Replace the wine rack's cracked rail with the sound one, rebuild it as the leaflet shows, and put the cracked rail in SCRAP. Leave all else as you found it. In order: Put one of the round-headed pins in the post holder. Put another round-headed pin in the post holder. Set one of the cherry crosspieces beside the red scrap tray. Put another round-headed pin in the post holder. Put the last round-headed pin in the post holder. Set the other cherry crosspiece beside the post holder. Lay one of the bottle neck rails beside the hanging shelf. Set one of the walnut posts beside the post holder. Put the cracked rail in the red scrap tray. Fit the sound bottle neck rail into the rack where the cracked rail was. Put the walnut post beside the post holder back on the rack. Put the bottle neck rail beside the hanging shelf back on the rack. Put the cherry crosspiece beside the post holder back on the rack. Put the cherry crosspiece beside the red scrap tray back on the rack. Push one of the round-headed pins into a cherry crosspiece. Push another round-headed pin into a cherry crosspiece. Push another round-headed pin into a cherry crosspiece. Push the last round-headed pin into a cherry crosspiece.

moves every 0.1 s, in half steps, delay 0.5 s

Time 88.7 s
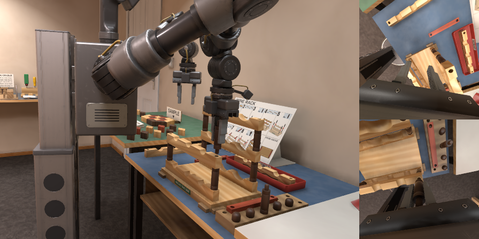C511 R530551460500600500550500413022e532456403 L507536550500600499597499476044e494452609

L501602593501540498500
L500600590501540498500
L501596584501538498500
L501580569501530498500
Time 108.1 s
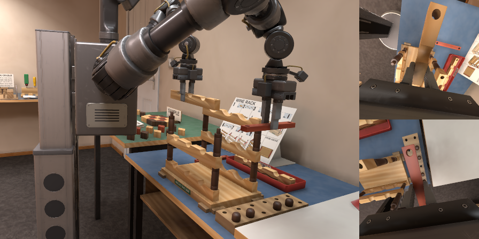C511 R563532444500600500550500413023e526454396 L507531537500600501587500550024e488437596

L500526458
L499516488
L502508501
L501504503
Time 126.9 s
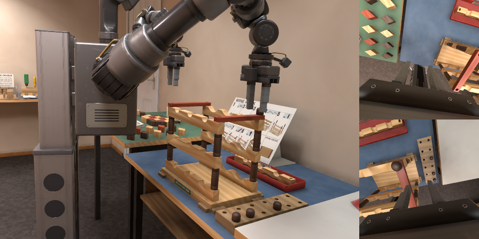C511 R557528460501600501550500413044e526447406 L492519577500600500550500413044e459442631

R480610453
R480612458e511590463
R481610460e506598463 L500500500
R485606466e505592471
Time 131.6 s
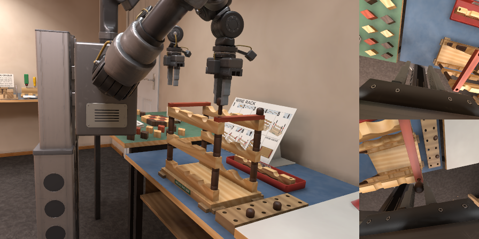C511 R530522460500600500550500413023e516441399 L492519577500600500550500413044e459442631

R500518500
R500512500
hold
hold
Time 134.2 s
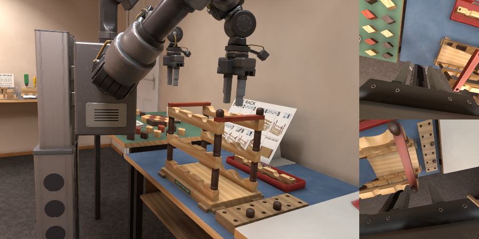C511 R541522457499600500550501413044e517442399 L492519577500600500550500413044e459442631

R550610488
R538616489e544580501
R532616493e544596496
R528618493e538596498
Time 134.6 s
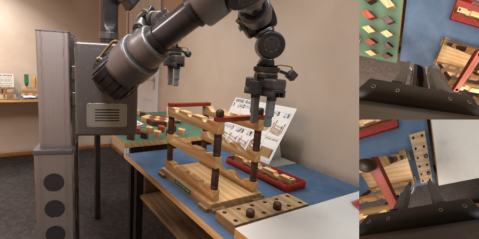C511 R560537452499600500550501413044e527451401 L492519577500600500550500413044e459442631

R525618494
R520614496e526584506
R514606498e521584503
R507586499
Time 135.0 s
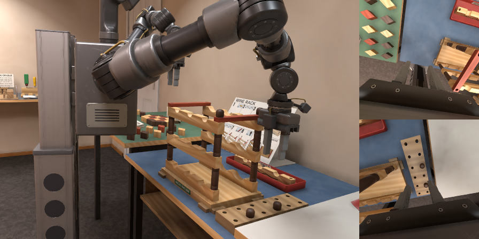C511 R571560450499600500550500413044e537465403 L492519577500600500550500413044e459442631

R500566500501500498460
R499534502501500498460
R497512501501500498460
R499500502501500498460
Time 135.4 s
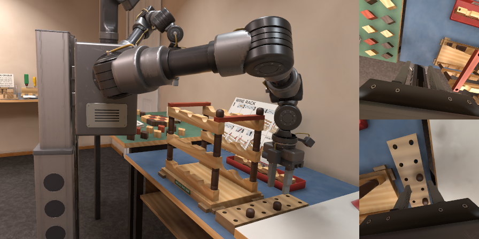C511 R576584448499600500550500413044e544484404 L492519577500600500550500413044e459442631

R500500500500500500473
R500500500
hold
hold
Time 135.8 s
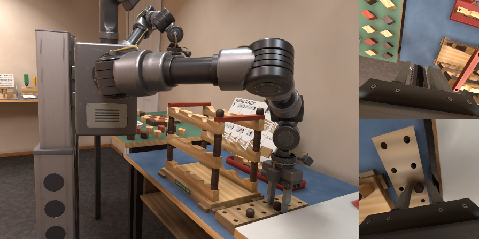C511 R576596448499600500550500413034e546495405 L492519577500600500550500413044e459442631

R500488500
R500474500
R500458500
R499444502
R496418509
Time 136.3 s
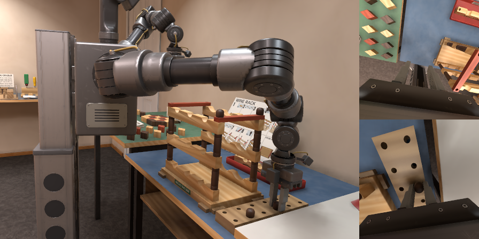C511 R576596448500600500550500413023e546495405 L492519577500600500550500413044e459442631

R491394515
R487378523e483424508
R484370530e480414515
R482370534e475404526
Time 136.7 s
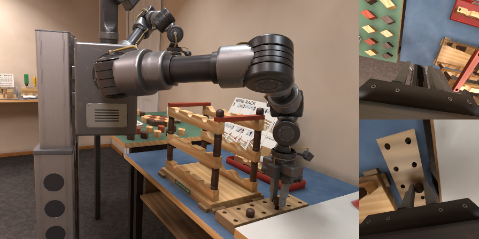C511 R576591448500600500550500413023e546492404 L492519577500600500550500413044e459442631

R481370535e470402532
R478374543e464400540
R475376550e461404546
R473380554e453406553
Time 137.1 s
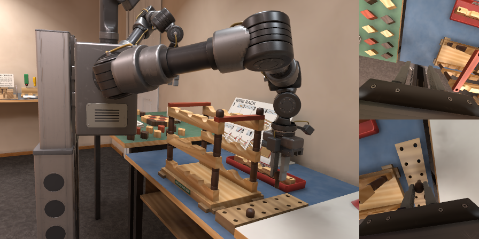C511 R575570451500600501550500413023e543479403 L492519577500600500550500413044e459442631

R471388557e455420554
R472412555e464440549
R473442554e469452547
R467474566500500500500e481468551
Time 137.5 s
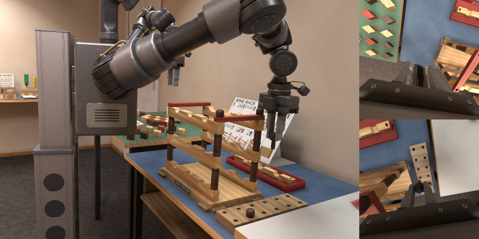C511 R571542459500600500550500413023e536459409 L492519577500600500550500413044e459442631

R458494586e496484556
R447500605
R442500616
R440500620
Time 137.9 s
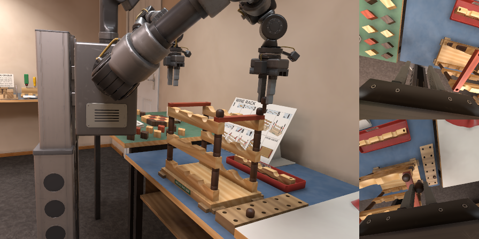C511 R565519471500600500550500413023e527442420 L492519577500600500550500413044e459442631

R437502621
R437502621
R440500620e476500604
R440500620
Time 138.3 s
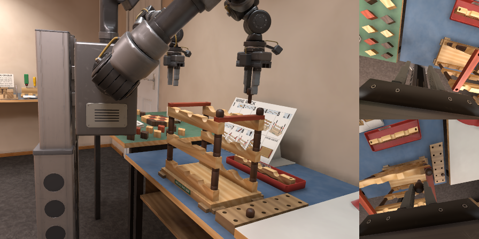C511 R556516489500600500550500413023e525437433 L492519577500600500550500413044e459442631

R440502615
R450516598
R462530573
R480528539
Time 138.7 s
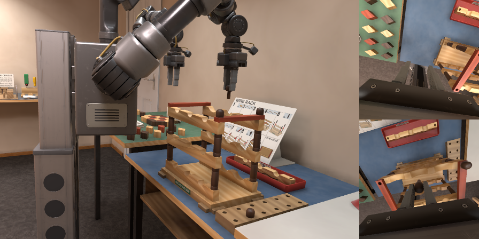C511 R543516514500600500550499413023e524437454 L492519577500600500550500413044e459442631

R495518511
R501510498
R501506498
R500502500
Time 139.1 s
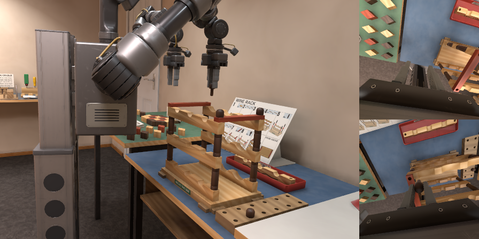C511 R531517539500600499550499413023e518439476 L492519577500600500550500413044e459442631

hold
hold
hold
hold
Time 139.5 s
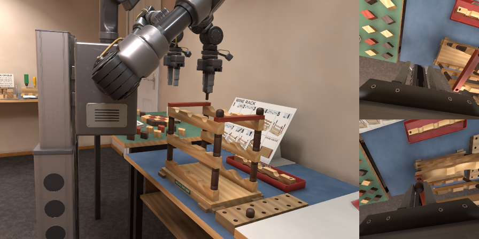C511 R528522544500600500550500413023e518442480 L492519577500600500550500413044e459442631

hold
R500508500
R501516498
R503522499
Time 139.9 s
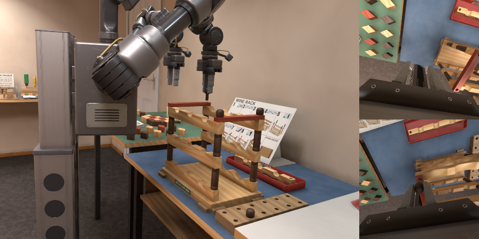C511 R528522544500600500550500413023e518442480 L492519577500600500550500413044e459442631

R503522499
R500522500
R500518500
hold
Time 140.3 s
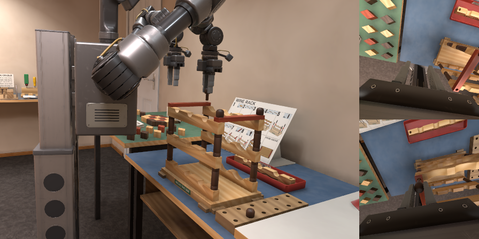C511 R528523544500600500550500413023e518442480 L492519577500600500550500413044e459442631

R500504500
hold
hold
R501506498
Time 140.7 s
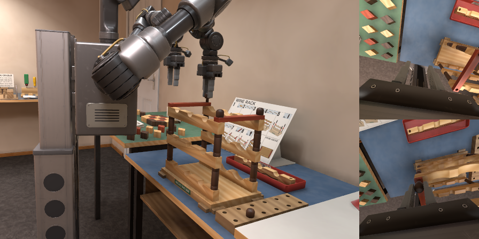C511 R529527544500600500550500413023e521445481 L492519577500600500550500413044e459442631

R499514497
R500512500
R500504500499500502521
hold
hold
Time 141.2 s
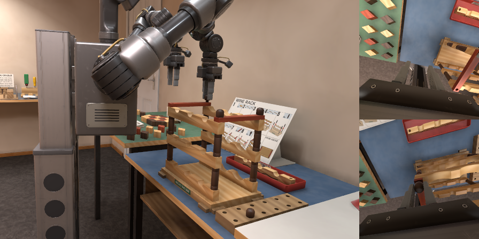C511 R529529544500600500550500413023e521446481 L492519577500600500550500413044e459442631

hold
hold
hold
R500498500
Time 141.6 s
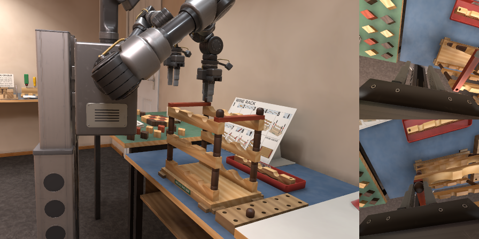C511 R529531544499600500550500413023e522447481 L492519577500600500550500413044e459442631

R500486500
R500468496
R505450476
R512442450
R520462414
